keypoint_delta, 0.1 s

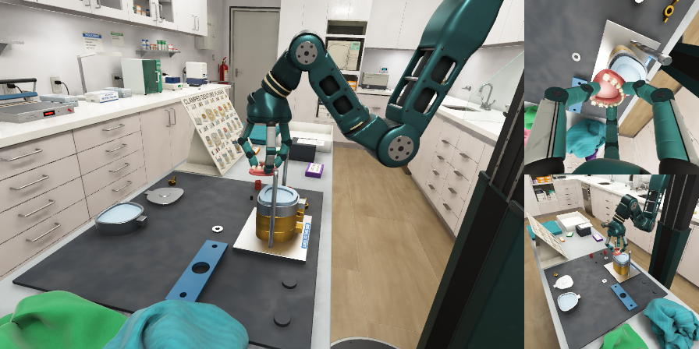R 21 217 597, 1 100 -6, 92 -4 -40, 37, tips 0 -28 151, 23 13 152, -22 13 152. Base. Camera 1287, 2 38 93, 100 -5 0

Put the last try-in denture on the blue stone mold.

R521507500513500496487502510t500530484i463478473m537479473 B500500500
